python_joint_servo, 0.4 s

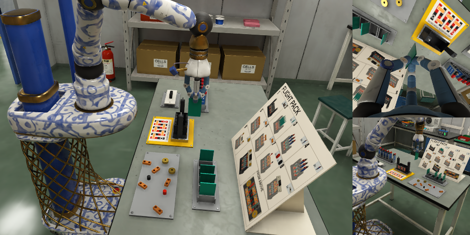R joints -112 -31 -111 101 -31 70 -79, 478 -128 215, 1 -1 -100, 3 100 -1, 0, tips 0 -8 147, 5 5 146, -6 5 146. Torso joints 528. Base. Camera 440 -977 658, -3 85 -53, 100 6 4
arm.servo_j([-1.958, -0.534, -1.939, 1.755, -0.546, 1.214, -1.376])
arm.gripper.move(0.000)
arm.move_thumb(0.000, -0.008, 0.147)
arm.move_index(0.005, 0.005, 0.146)
arm.move_middle(-0.006, 0.005, 0.146)
torso.move(0.528)
base.move(0.000, 0.000, 0.000)

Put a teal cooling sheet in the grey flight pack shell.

arm.servo_j([-1.985, -0.395, -1.818, 1.949, -0.446, 1.120, -1.196])
arm.gripper.move(0.008)
arm.move_thumb(0.000, 0.008, 0.137)
arm.move_index(-0.013, -0.007, 0.132)
arm.move_middle(0.012, -0.007, 0.132)
